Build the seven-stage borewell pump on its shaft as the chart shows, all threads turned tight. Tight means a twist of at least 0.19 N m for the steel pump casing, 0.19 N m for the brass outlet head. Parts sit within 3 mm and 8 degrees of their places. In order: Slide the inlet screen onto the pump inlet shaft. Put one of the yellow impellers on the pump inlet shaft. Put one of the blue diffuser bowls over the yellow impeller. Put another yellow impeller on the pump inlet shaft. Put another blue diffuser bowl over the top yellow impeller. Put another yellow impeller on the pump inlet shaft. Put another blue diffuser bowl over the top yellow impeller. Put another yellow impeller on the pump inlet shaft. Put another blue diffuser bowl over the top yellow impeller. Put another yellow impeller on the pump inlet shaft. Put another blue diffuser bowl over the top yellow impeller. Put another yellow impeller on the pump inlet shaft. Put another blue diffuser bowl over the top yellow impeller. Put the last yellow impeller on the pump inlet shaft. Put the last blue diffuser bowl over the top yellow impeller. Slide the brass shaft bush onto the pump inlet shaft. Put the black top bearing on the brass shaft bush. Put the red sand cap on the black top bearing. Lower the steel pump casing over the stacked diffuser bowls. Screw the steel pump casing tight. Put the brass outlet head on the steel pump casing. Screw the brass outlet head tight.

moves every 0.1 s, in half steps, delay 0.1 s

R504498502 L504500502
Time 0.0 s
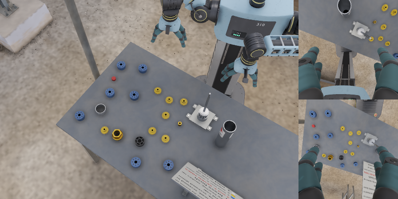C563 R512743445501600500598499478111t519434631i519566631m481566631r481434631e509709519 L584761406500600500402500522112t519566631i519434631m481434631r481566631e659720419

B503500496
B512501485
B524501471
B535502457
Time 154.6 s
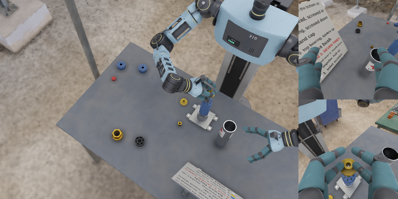C563 R561793410586550510512500401010t519487630i519514630m481517631r481483631e506791476 L594795345413550502502500600112t519566631i519434631m481434631r481566631e691798395

R499528503
R499530503
R499530503
R499530503
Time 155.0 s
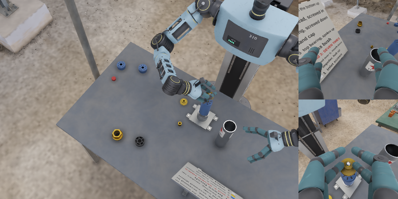C563 R561797409586550510512500401010t519487630i519514630m481517631r481483631e506792477 L594795345413550502502500600112t519566631i519434631m481434631r481566631e691798395

R500532504
R500542504
R500552504
R499548503
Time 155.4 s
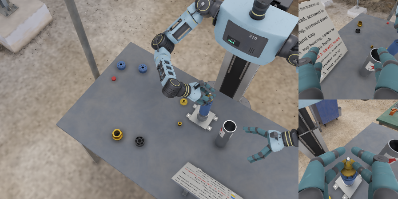C563 R561804410586550510512500401010t519487630i519514630m481517631r481483631e507795478 L594795345413550502502500600112t519566631i519434631m481434631r481566631e691798395

R501534502
R501518502
hold
hold
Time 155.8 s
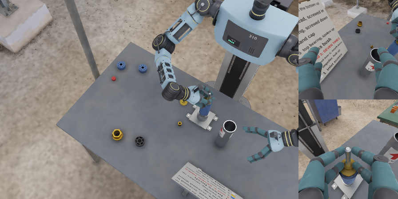C563 R561811409586550510512500401010t519487630i519514630m481516631r481483631e508797479 L594795345413550502502500600112t519566631i519434631m481434631r481566631e691798395

Rt500499501
Rt500489503i500510502m500508502r500493502
Rt500470503i500529503m500526503r500474503
Rt500459500i500541501m500539501r500461501
Rt500466498i500536499m500536499r500463499
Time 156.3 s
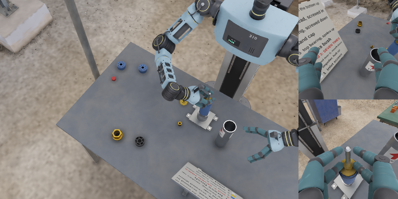C563 R561811409586550510511500401028t519477633i519521632m481521632r481479632e508797479 L594795345413550502502500600112t519566631i519434631m481434631r481566631e691798395

hold
Rr500490498
Ri500504499
R498498504
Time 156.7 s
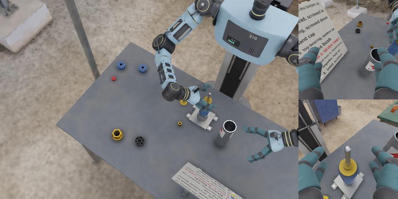C563 R561811409586550510512500401096t519444631i519556632m481555632r481444631e508797479 L594795345413550502502500600112t519566631i519434631m481434631r481566631e691798395

R492498503
R482496502
R458494498
R431490496
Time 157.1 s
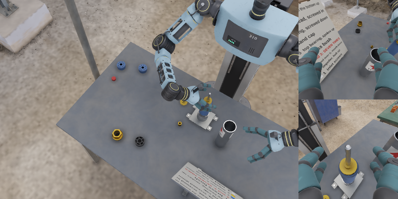C563 R560811409586550510512500401097t519443631i519557631m481557631r481443631e508797479 L594795345413550502502500600112t519566631i519434631m481434631r481566631e691798395

R407490499500506500500e477472505
R394494508500512500500
R386504522500524500500
R383512536500536500500
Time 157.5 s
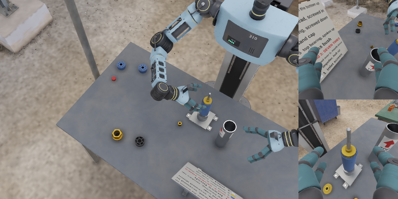C563 R546809409586550508509500400097t519443631i519557631m481557631r481443631e505793481 L594795345413550502502500600112t519566631i519434631m481434631r481566631e691798395

R383520548500542500500
R386524551500546500500
R387524553500546500500
R387524550501546502500
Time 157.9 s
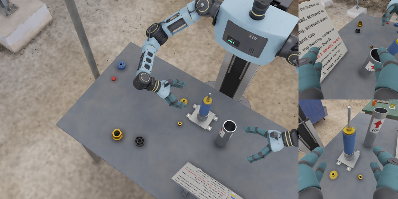C563 R526812415586549487485500401097t519443631i519557631m481557631r481443631e499792496 L594794345413550502502500600112t519566631i519434631m481434631r481566631e691798395

R387524550501546502500
R389524549501546502500e492478578
R390526550500546500500
R391526552498546501500
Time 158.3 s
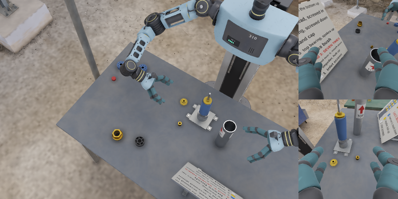C563 R506817423579550464458500409097t519443631i519557631m481557631r481443631e497790511 L594795345413550502502500600112t519566631i519434631m481434631r481566631e691798395

R397526558498546501500
R403528564501548502500
R410530571501548502500
R417532578501546502500
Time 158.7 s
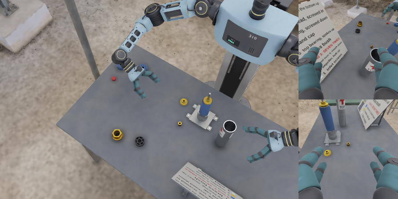C563 R489821430568549446438500422097t519443631i519557631m481557631r481443631e498786523 L594795345413550502502500600112t519566631i519434631m481434631r481566631e691798395

R425534587500546500500e512450575
R433536592500546500500e513440572
R440536597500546500500e514434567
R447536600500544500500e509426551
